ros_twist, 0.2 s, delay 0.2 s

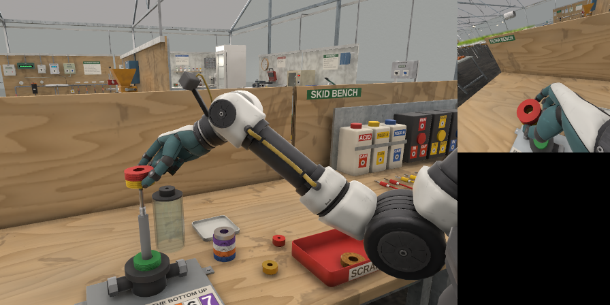R 614 -217 226, 42 61 -68, 82 -57 0, 29, tips 15 17 124, 15 78 126, 6 45 63, -10 42 56, -22 42 51. Base. Camera 227 232 413, 41 -88 -24, -91 -41 -1

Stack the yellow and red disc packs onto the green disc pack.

twist: {linear: {x: -0.002, y: 0.001, z: -0.119}, angular: {x: 0.00, y: 0.00, z: 0.00}}
gripper: {position: 0.014}
thumb: {thumb_x: 0.000, thumb_y: 0.000, thumb_z: 0.000}
index: {index_x: 0.000, index_y: 0.000, index_z: 0.000}
middle: {middle_x: 0.000, middle_y: 0.000, middle_z: 0.000}
ring: {ring_x: 0.000, ring_y: 0.000, ring_z: 0.000}
little: {little_x: 0.000, little_y: 0.000, little_z: 0.000}
cmd_vel: {linear: {x: 0.000, y: 0.000}, angular: {z: 0.00}}
